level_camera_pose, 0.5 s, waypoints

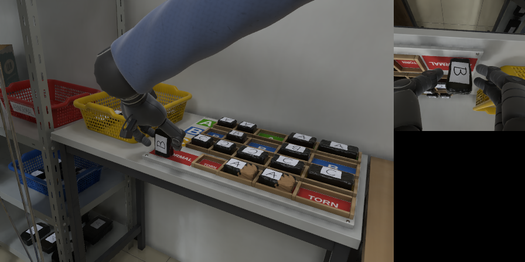R -74 344 735, 28 81 52, -87 -1 49, 65, tips 0 -45 176, 15 43 178, -15 43 178. Base. Camera 398, 2 39 92, 100 -5 0
R482586434528581552413499549065t500500500i500500500m500500500 B500500500

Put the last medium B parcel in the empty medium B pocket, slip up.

R481588432546531583413499549066
